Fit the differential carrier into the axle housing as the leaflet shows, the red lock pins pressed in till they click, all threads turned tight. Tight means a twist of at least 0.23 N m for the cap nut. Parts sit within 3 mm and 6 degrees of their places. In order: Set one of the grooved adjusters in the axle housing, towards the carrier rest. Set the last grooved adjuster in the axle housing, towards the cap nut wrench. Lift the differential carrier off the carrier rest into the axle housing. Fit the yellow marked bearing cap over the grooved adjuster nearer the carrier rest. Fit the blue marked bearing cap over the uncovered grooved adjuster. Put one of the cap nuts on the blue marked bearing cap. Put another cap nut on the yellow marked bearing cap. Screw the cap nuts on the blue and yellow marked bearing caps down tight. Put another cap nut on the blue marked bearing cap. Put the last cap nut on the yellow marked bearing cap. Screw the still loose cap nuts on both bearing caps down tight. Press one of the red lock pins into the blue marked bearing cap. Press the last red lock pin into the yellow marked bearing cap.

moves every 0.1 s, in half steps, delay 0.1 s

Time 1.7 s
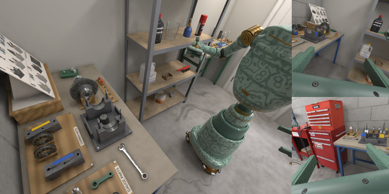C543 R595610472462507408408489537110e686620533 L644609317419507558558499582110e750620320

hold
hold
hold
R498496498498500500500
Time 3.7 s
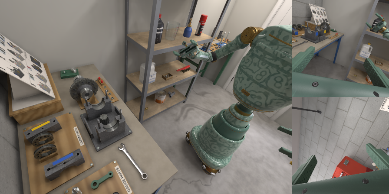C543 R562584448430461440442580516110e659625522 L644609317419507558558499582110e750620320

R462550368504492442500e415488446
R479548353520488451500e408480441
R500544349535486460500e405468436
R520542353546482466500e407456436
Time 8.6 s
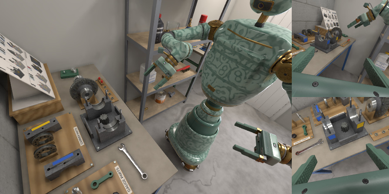C543 R510608387436571471459500591110e537580474 L593609318413507548548499588110e699620333

B534482509
B535482509
B535482510
B534482510
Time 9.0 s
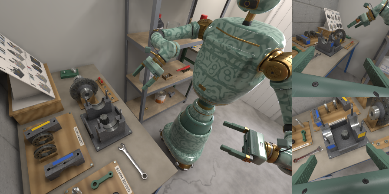C543 R495608384437571469456500590110e520580472 L580609317411507546546499589110e685620335

B534482510
B535482510
B535481510
B534481509
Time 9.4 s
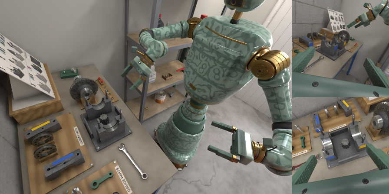C543 R481608380438571467453500588110e503580469 L567609316410507543543499590110e672620337

B534482509
B534483510
B533483510
B532483509
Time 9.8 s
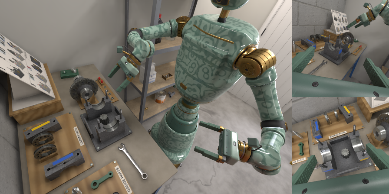C543 R466608376439571465451500587110e486580465 L554609314409507541541499591110e658620339

B532483509
B531483509
B530483509
B529484508
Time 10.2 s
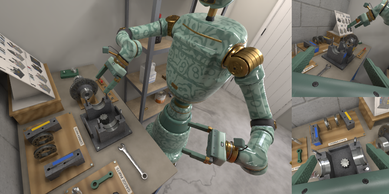C543 R453608372439571464449500586110e470580462 L543609313408507538538499592110e646620340

B529485508
B528486508
B527486507
B525486507
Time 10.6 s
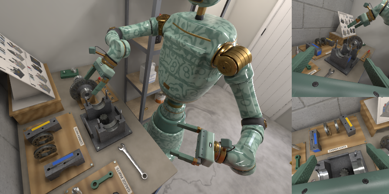C543 R441608368440571462447500585110e456580459 L532609311407507536536499593110e635620340

B524487507
B523488507
B522489506
B520489506
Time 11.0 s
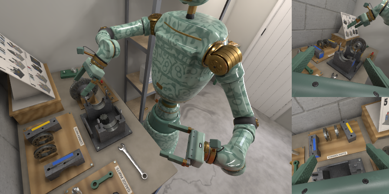C543 R432608365441571461445500584110e447580456 L524609310406507535535499594110e628620341

B519490505
B517490505
B516491504
B514492504
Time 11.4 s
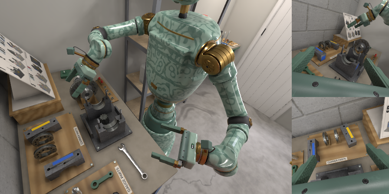C543 R424608362442571460444500583110e436580453 L517609308406507533533499594110e619620341

B513493504
B511494504
B510495503
B508496502
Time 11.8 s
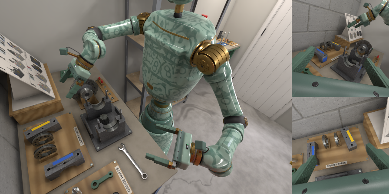C543 R419608361442571460443500582110e431580452 L513609308406507532532499595110e615620341

B506497501
B505498501
B503498501
hold
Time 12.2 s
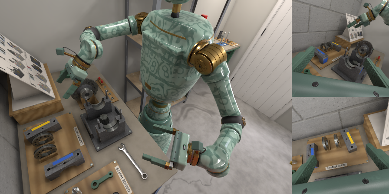C543 R417608360442571459443500582110e428580450 L511609307405507532532499595110e612620341

hold
hold
hold
hold
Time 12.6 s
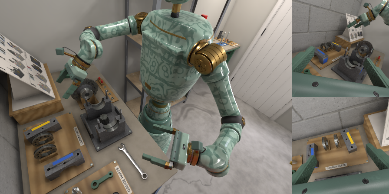C543 R417608360442571459443500582110e428580451 L511609307405507532532499595110e612620341

hold
hold
L500498500
L494494501500500502500
L485482501500500508500e493502494
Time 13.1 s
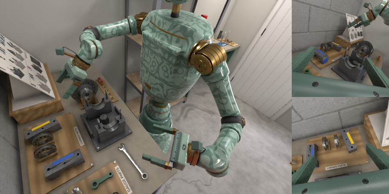C543 R417608360442571459443500582110e428580451 L510609307405506532532500595110e612620341

L475468501501498515500e488502489
L463454501502496519500e482504486
L454442503505496524500e475506483
L447430501509496528500e470506478
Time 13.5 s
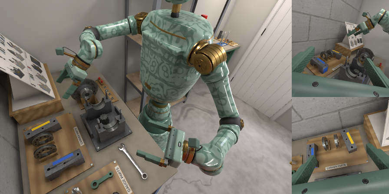C543 R417608360442571459443500582110e428580451 L503600307405493530530502595110e608620338

L443418501510494531500e465504472
L440408502514492533500e459502469
L440400502520492533500e455500468
L439398500524492531500e450498465
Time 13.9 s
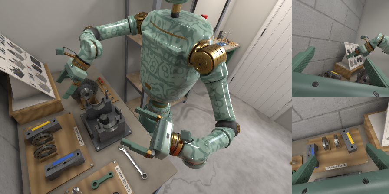C543 R417608360442571459443500582110e428580451 L491582308408469524526498597110e600621331

L439398498529492528500e446494463
L439404498534492523500e445490460
L439414500537492518500e445484458
L436428501541492508500e443478458
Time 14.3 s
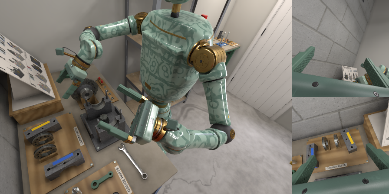C543 R417608360442571460443500582110e428580451 L478562307414450510523480595110e588618323

L432444505541494498500e443472458
L429464510541494490500e445466458
L429486516539494479500e450460457
L430512525533496466500e453454460
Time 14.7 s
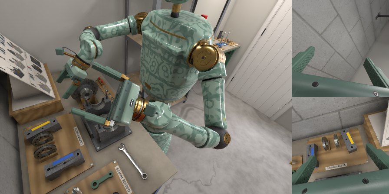C543 R417608360442571460443500582110e428580451 L463554309411455492517452586110e576612314

L436532532527496458500
L446548536522494451500
L460564537515494446500
L476576536506494440500
